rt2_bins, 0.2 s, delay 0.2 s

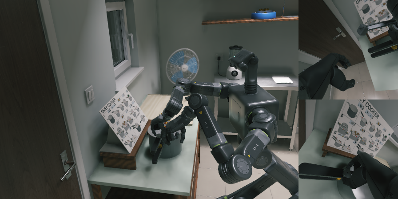R 534 23 201, 0 0 -100, 79 -61 0, 16, tips 14 24 124, 16 66 125, 6 44 63, -10 42 56, -22 41 51. L 460 261 304, -1 0 -100, -100 -3 1, 44, tips 15 -17 124, 24 -76 125, 6 -77 126, -10 -41 66, -21 -39 60. Base. Camera 545 1216 911, 2 -93 -38, -100 1 -7

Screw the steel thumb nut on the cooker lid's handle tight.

0 128 129 128 128 128 149 202 128 128 128 128 128 128 128 128 128 128 128 128 128 128 128 128 129 128 128 128 128 138 128 128 128 128 128 128 128 128 128 128 128 128 128 128 128 128 128 128
